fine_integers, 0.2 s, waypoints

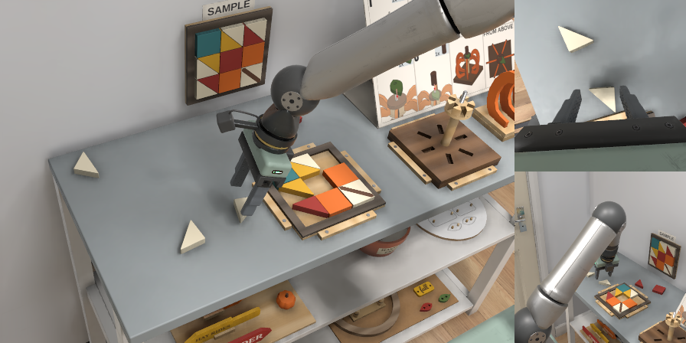R 516 289 51, 7 31 -95, 97 -23 -1, 60. Camera -87 681 823, 58 -40 -70, -50 -86 8
51627,28945,5107,-22925,-18050,-3614,5953

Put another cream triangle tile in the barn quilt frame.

51952,29578,4608,-23062,-18019,-3670,5953
